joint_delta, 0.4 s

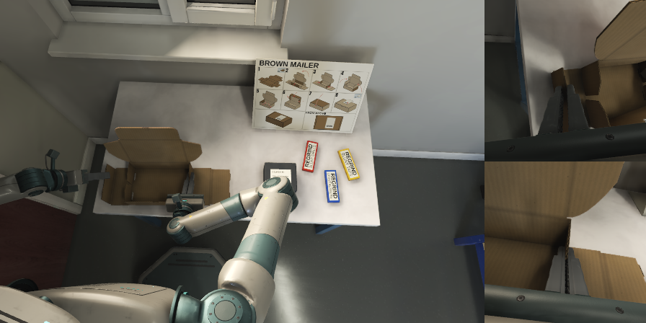R joints 52 21 -118 115 -17 -98 114, 509 -52 828, 86 3 -52, 4 -100 0, 2. L joints 47 68 -85 122 49 -37 69, 485 262 870, 35 -43 -83, 0 -89 46, 8. Torso joints 828. Base. Camera 178 -262 1969, 33 1 -94, 4 -100 0

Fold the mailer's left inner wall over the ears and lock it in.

R494486509491509485498498 L505532495494545551459514 B500500500
